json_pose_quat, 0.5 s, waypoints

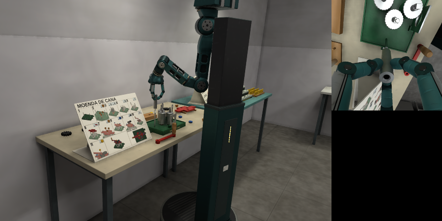R 284 189 225, -1 -1 -100, -100 3 1, 14, tips 0 -16 151, 13 8 151, -13 8 151. Base. Camera -955 1130 576, 74 -62 -27, -63 -78 4
{"arm": {"position": [0.284, 0.189, 0.225], "rotation": [0.004, 0.697, -0.717, 0.000], "gripper": 0.014, "thumb": [0.000, -0.016, 0.151], "index": [0.013, 0.008, 0.151], "middle": [-0.013, 0.008, 0.151]}, "base": [0.000, 0.000, 0.000]}

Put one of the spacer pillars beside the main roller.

{"arm": {"position": [0.284, 0.188, 0.151], "rotation": [0.003, 0.697, -0.717, 0.000], "gripper": 0.023, "thumb": [0.000, 0.012, 0.133], "index": [-0.020, -0.012, 0.124], "middle": [0.020, -0.013, 0.123]}, "base": [0.000, 0.000, 0.001]}
